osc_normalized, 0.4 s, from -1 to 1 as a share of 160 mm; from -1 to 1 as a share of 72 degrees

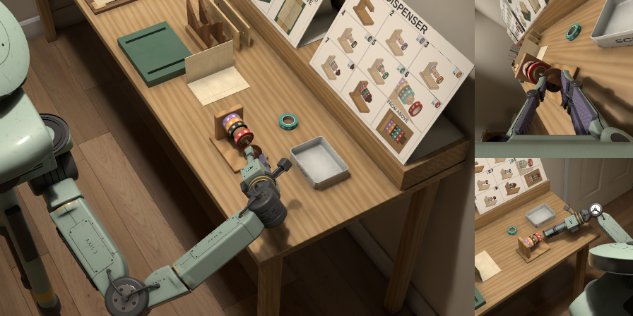R 690 -151 69, 40 84 -37, 37 -52 -77, 25. Base. Camera -11 -1215 1571, 34 55 -76, 85 -53 -1

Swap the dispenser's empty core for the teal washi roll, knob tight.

[-0.035, -0.010, -0.019, -0.085, 0.150, -0.148, 0.74, 0.000, 0.000, 0.000]
